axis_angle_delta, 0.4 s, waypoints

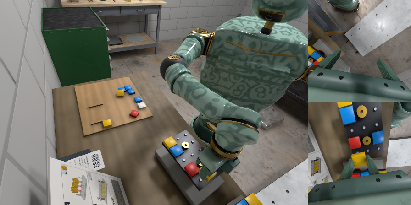R 600 -59 168, -1 0 -100, -85 53 1, 37. L 506 356 257, 0 0 -100, 0 100 0, 110. Base. Camera 882 -148 625, -70 -25 -67, -40 91 7

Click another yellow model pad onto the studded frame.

right position: 1.6 1.7 -2.4; rotation: 0.44 -0.84 -0.32 0.7; gripper: 2.7
left position: 0.0 0.0 0.0; rotation: -1.00 -0.03 0.06 0.2
